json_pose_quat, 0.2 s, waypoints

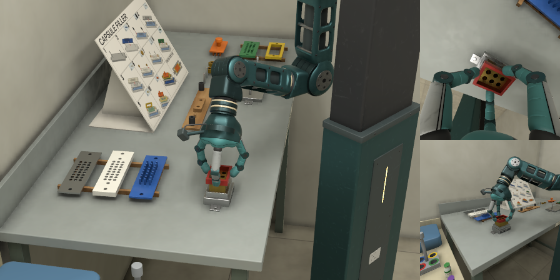R 85 295 71, 6 1 -100, 60 -80 3, 51, tips 0 -30 151, 30 18 152, -31 18 152. Base. Camera -914 1258 930, 64 -60 -48, -68 -73 0
{"arm": {"position": [0.085, 0.295, 0.071], "rotation": [0.004, 0.949, 0.314, 0.030], "gripper": 0.051, "thumb": [0.000, -0.030, 0.151], "index": [0.030, 0.018, 0.152], "middle": [-0.031, 0.018, 0.152]}, "base": [0.000, 0.000, 0.000]}

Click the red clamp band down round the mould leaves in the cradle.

{"arm": {"position": [0.086, 0.295, 0.061], "gripper": 0.036, "thumb": [0.000, -0.008, 0.142], "index": [-0.012, 0.000, 0.127], "middle": [0.012, -0.001, 0.126]}}
